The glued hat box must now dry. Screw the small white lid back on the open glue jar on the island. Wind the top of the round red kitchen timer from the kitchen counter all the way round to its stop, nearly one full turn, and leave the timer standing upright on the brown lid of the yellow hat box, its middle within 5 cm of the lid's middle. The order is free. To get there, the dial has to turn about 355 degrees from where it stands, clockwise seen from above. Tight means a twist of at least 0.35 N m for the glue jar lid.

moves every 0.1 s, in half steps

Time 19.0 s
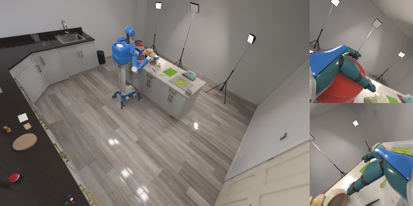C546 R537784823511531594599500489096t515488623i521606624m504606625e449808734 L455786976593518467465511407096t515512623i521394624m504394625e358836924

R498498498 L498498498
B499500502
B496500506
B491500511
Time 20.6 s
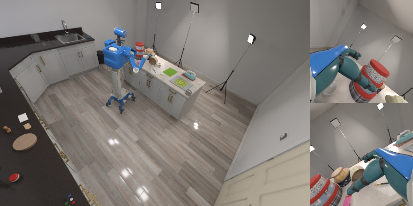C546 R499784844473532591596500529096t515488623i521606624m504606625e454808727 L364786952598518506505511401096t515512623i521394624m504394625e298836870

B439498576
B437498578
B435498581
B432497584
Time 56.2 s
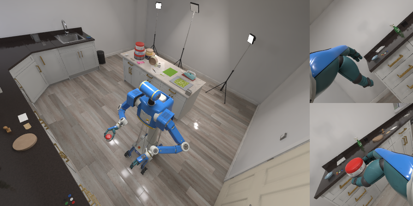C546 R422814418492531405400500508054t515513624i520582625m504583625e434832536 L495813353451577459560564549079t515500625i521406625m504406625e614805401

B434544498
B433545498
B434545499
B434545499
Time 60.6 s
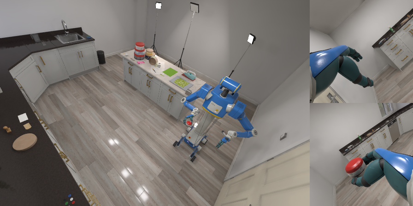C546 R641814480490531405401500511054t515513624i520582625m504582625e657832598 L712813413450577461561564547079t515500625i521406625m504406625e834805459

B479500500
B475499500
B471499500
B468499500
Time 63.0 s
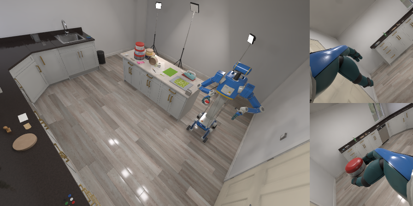C546 R730814583490531405401500510054t515513624i520582625m504582625e744832700 L802813516450577460560564547079t515500625i521406625m504406625e922805562

B420498501
B420499501
B420498500
B419498500
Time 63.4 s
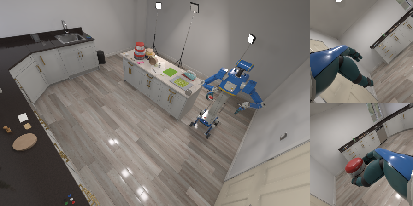C546 R752814608490531405401500510054t515513624i520582625m504582625e766832725 L824813541450577460560564548079t515500625i521406625m504406625e944805588

B420498501
B421498501
B422498501
B423498500
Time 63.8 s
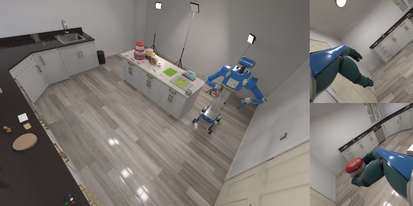C546 R774814633491531405400500510054t515513624i520582625m504582625e787832751 L846813566450577460560564548079t515500625i521406625m504406625e966805613

B424499500
B424498501
B426498501
B426498501
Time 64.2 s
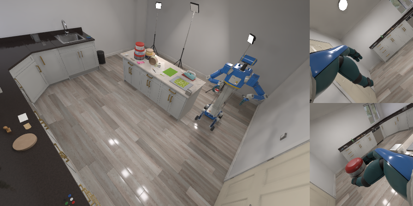C546 R794814657491531405400500510054t515513624i520582625m504582625e807832775 L866813590450577460560564548079t515500625i521406625m504406625e986805637

B429499500
B430499500
B433498500
B435498501
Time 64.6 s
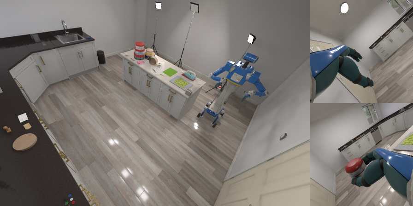C546 R813814679491531405400500510054t515513624i520582625m504582625e826832797 L885813613450577460560564548079t515500625i521406625m504406625e999805660

B438498501
B441499500
B442499500
B445499501
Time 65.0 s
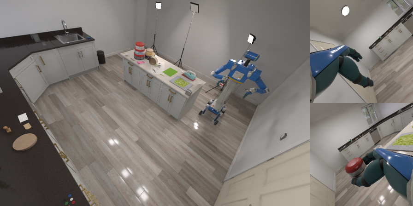C546 R829814698491531405400500510054t515513624i520582625m504582625e842832816 L901813632450577460560564548079t515500625i521406625m504406625e999805679

B448499501
Rt503545486m501483496 B452499500
B455499500
B457499500
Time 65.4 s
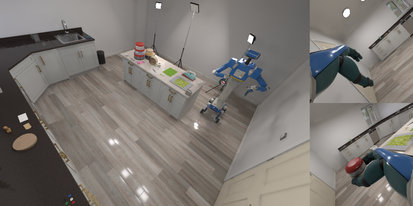C546 R843814714491531405400500509054t514513624i520582625m504583625e856832832 L915813648450577460560564548079t515500625i521406625m504406625e999805695

B461499500
B465499500
B469499501
B472499501
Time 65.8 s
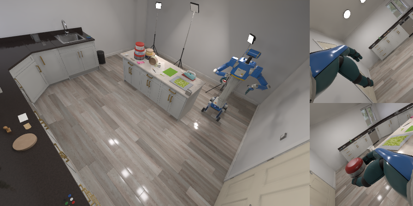C546 R852814726491531405400500509054t514513624i521582625m504583625e865832843 L925813659450577460560564548079t515500625i521406625m504406625e999805707

B476499500
B480500500
B483500500
B487500500
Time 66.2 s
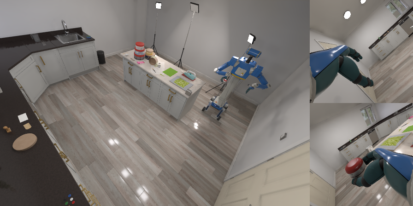C546 R858814732491531405400500509054t514513624i521582625m504583625e871832850 L930813666450577460560564548079t515500625i521406625m504406625e999805714

B491499500
B495500500
B498499500
Rt505545486 B500497500
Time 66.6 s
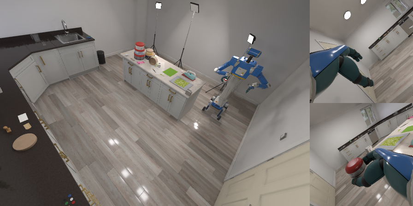C546 R860814734491531405400500509054t514513624i521582625m504583625e873832852 L932813668450577460560564548079t515500625i521406625m504406625e999805716

B501492500
B501488500
B500483500
B500479500
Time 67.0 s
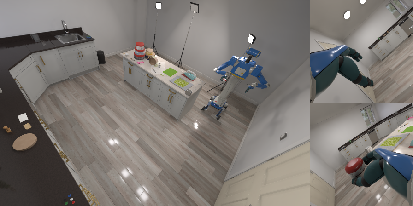C546 R857814736491531405400500509054t514513624i521582625m504583625e869832855 L929813670450577460560564548079t515500625i521406625m504406625e999805718

B500474500
B500470500
B500466500
B500462500
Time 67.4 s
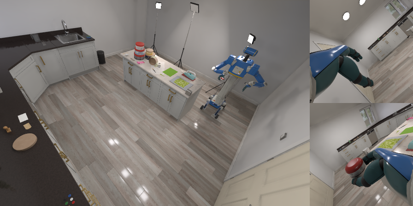C546 R847814745491531405400500509054t514513624i521582625m504583625e860832863 L920813679450577460560564548079t515500625i521406625m504406625e999805726

B500458500
B500454500
B500452500
B500447499
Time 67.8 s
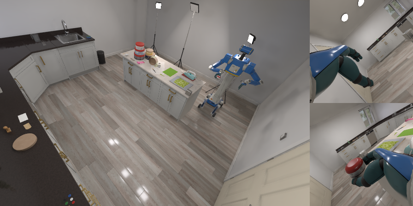C546 R833814757491531405400500509054t514513624i521582625m504583625e846832876 L906813691450577460560564548079t515500625i521406625m504406625e999805739

B500444499
B500440500
B500438500
B500435500
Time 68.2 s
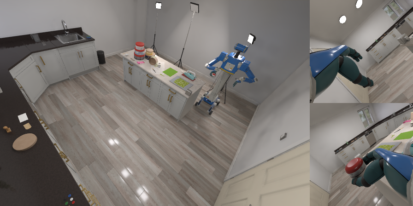C546 R815814773491531405400500509054t514513624i521582625m504583625e827832892 L887813707450577460560564548079t515500625i521406625m504406625e999805755

Rt506545486 B500433500
B500431500
B500428499
B500426499
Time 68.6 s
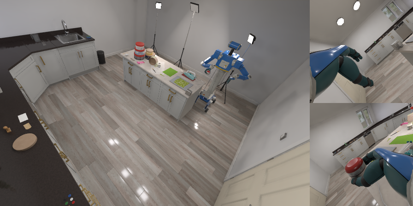C546 R793814792491531405400500510054t516512624i521582625m504582625e806832911 L865813726450577460560564548079t515500625i521406625m504406625e985805773

B500425500
B500423500
B500422500
B500422500
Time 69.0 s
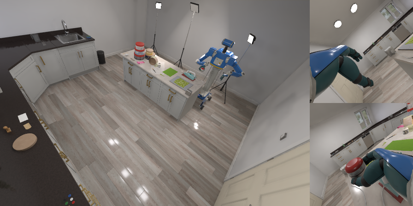C546 R769814813491531405400500510054t516512624i521582625m504582625e782832932 L841813747450577460560564548079t515500625i521406625m504406625e961805794

B500421500
B500421499
B500420499
B500421500
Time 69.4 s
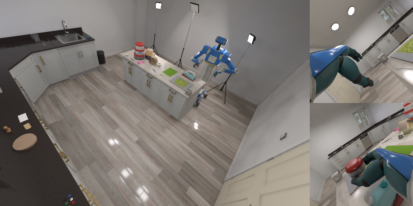C546 R744814835491531405400500510054t516512624i521582625m504582625e758832953 L816813769450577460560564548079t515500625i521406625m504406625e936805816

B500421500
B500423500
B500423500
B500423499
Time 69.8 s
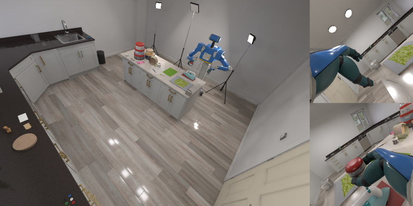C546 R720814857491531405400500510054t516512624i521582625m504582625e733832975 L792813790450577460560564548079t515500625i521406625m504406625e912805838

B499426499
B499427500
B500430500
Rt503545486 B501432500
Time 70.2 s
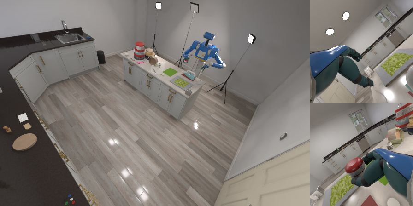C546 R697814878491531405400500510054t516512624i521582625m504582625e710832995 L769813811450577460560564548079t515500625i521406625m504406625e889805858

B500435500
B500437500
B500439499
B500442499
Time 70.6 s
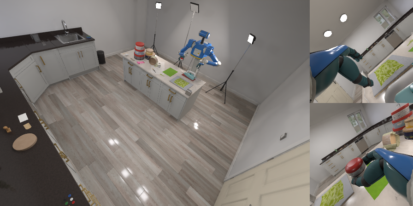C546 R677814895491531405400500510054t515513624i521582625m504582625e690832999 L749813828450577460560564548079t515500625i521406625m504406625e869805875

B500445500
B500449500
B500453500
B500457500
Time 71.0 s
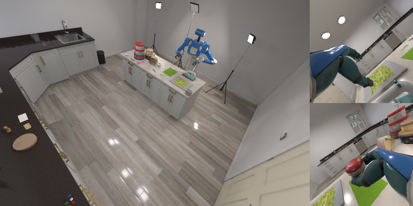C546 R660814910491531405400500510054t515513624i521582625m504582625e674832999 L732813843450577460560564548079t515500625i521406625m504406625e852805890

B500461500
B500463500
B500468500
B500472500
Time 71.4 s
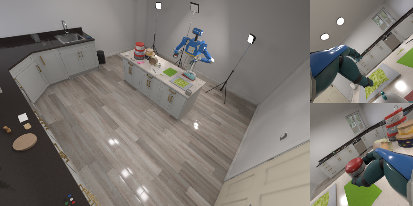C546 R649814920491531405400500510054t515513624i521582625m504582625e663832999 L721813853450577460560564548079t515500625i521406625m504406625e841805900

B500476500
B500481500
B500486499
B500490499
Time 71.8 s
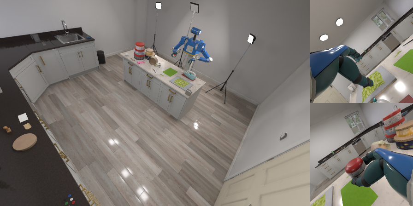C546 R642814926490531405401500510054t515513624i521582625m504582625e657832999 L714813859450577460561564547079t515500625i521406625m504406625e835805905

B500494500
hold
hold
hold
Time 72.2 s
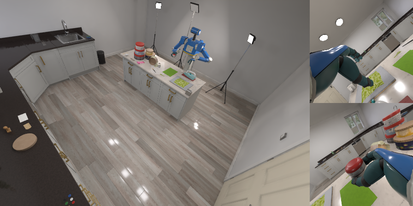C546 R641814927490531405401500510054t515513624i521582625m504582625e655832999 L713813860450577460560564548079t515500625i521406625m504406625e833805906

hold
hold
hold
hold
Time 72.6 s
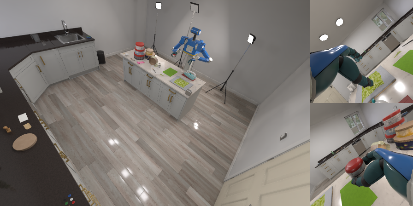C546 R642814926490531405401500510054t515513624i521582625m504582625e655832999 L713813859450577460560564548079t515500625i521406625m504406625e833805906

B501495500
B503485500
B506472500
B508461499
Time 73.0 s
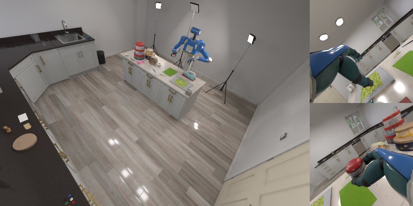C546 R639813928490531405401499510054t515513624i521582625m504582625e650832999 L711813861449577461560564548079t515500625i521406625m504406625e828805909

B510452499
B512443499
B514438499
B514435499
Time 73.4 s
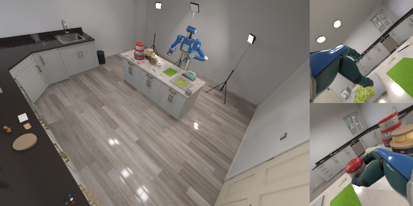C546 R616814941490531405401500511054t515513624i521582625m504582625e630831999 L688813874450577460561564547079t515500625i521406625m504406625e807805920

B514434499
B514434499
B514437499
B512443499
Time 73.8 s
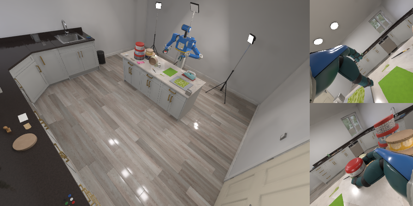C546 R592814955490531405401500511054t515513624i521582625m504582625e607832999 L663813888450577461561564547079t515500625i521406625m504406625e784805934

B510451500
B508461500
B507472499
B504485499
